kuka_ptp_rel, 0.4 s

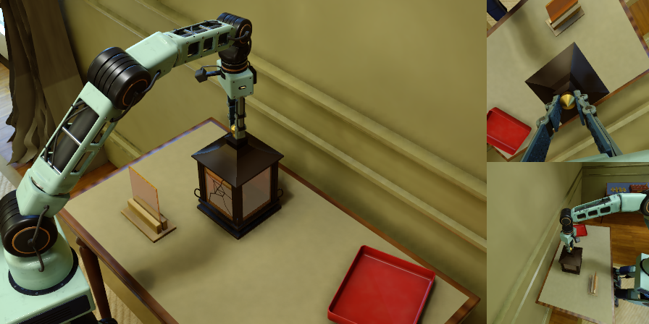R joints 6 37 32 73 -19 75 -147, 590 127 303, 1 0 -100, 14 99 0, 28. Torso joints 375. Base. Camera 0 -965 1285, 36 65 -66, 87 -50 -2

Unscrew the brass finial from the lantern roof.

PTP_REL {A1 -0.30, A2 0.08, A3 -0.43, A4 -0.13, A5 0.18, A6 -0.16, A7 0.40}
GRIP(46.1)
